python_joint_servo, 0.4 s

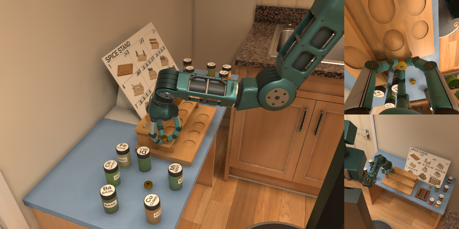R joints 6 17 81 -35 -79 -118, 501 -108 79, 0 0 -100, -38 93 0, 21, tips 0 -18 152, 16 9 152, -18 10 153. Torso joints 829. Base. Camera 446 626 680, 3 -82 -57, -100 -2 -3
arm.servo_j([0.106, 0.299, 1.412, -0.617, -1.377, -2.051])
arm.gripper.move(0.021)
arm.move_thumb(0.000, -0.018, 0.152)
arm.move_index(0.016, 0.009, 0.152)
arm.move_middle(-0.018, 0.010, 0.153)
torso.move(0.829)
base.move(0.000, 0.000, 0.000)

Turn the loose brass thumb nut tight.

arm.servo_j([0.091, 0.361, 1.313, -0.686, -1.526, -1.792])
arm.gripper.move(0.005)
arm.move_thumb(0.000, 0.006, 0.138)
arm.move_index(-0.013, -0.007, 0.132)
arm.move_middle(0.015, -0.008, 0.128)
